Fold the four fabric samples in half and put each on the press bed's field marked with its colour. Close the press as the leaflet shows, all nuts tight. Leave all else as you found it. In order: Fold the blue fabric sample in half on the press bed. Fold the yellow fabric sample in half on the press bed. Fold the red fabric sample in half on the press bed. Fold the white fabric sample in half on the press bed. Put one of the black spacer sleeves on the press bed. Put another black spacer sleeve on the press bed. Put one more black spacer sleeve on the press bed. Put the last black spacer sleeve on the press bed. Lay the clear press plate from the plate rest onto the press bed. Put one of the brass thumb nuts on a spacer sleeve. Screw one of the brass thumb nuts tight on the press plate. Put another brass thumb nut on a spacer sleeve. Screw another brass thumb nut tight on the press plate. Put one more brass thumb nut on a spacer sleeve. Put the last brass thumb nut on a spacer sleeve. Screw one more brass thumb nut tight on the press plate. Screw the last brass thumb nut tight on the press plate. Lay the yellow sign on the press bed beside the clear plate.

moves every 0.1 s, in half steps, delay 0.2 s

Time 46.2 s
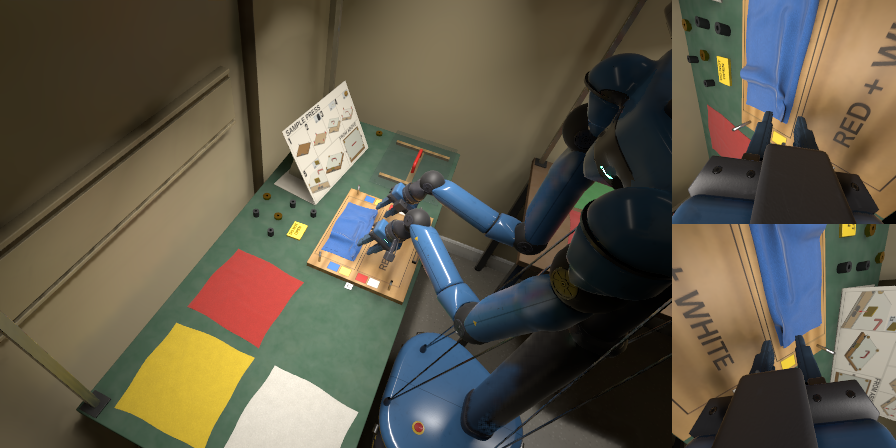C549 R560753489452585521422447534032e652711430 L542753448451585521578553466032e595708360

R505458498493500484500 L505460498493500484500
R502472499495500489500 L502472499495500489500
R502486499 L502486499
R501494497499500498500
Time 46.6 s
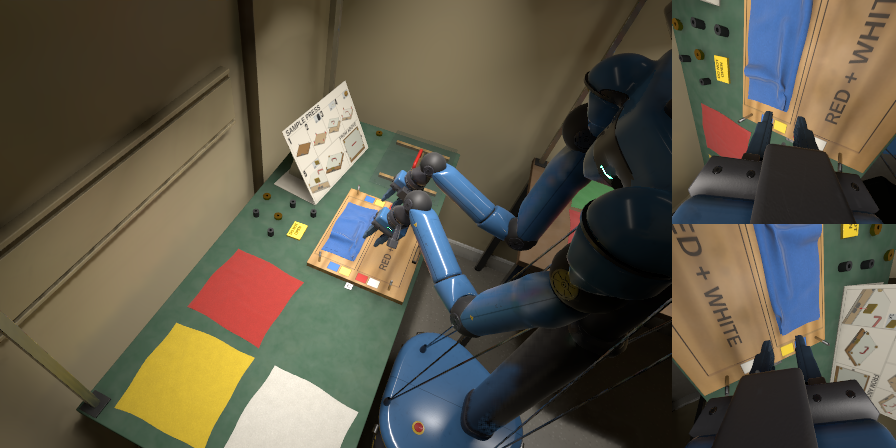C549 R562743488463591517416459537032e646712435 L544743447462591516584541463032e593706364

hold
R498500501
hold
hold
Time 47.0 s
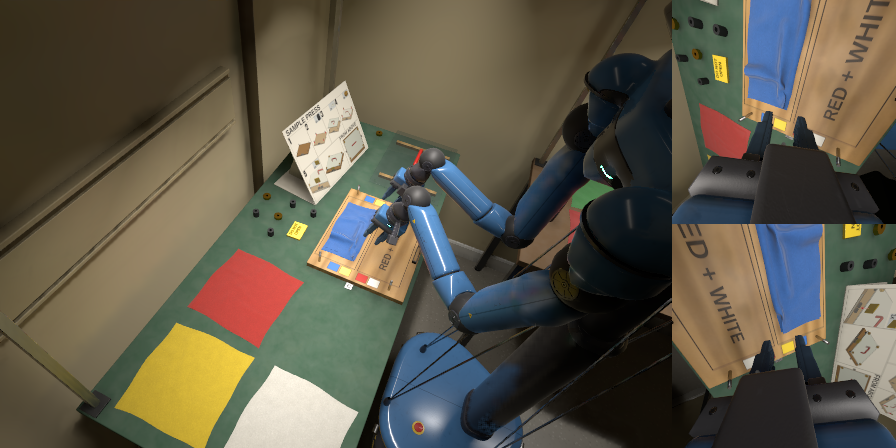C549 R562741488465592516416461537032e645712435 L544742447464592516584540463032e592706365

hold
B500502500
B501509500
B502519500
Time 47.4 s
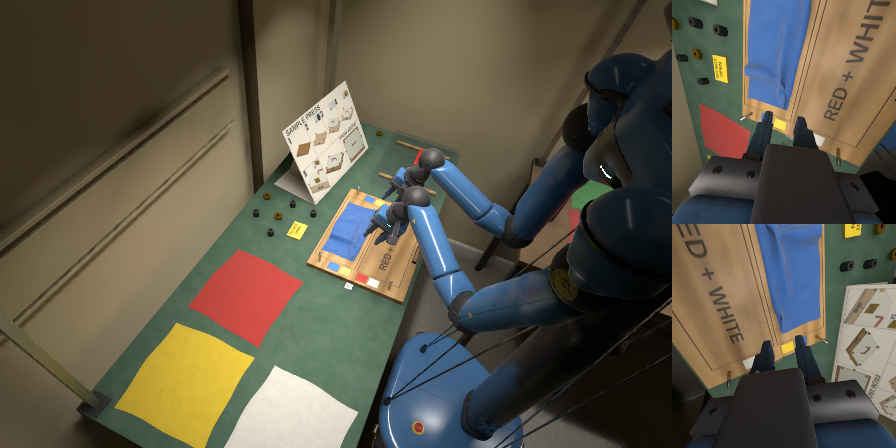C549 R562742488465592516416461537032e645712435 L544742447464592516584540463032e592706364

B503530500
B504539500
B505547500
B505553501
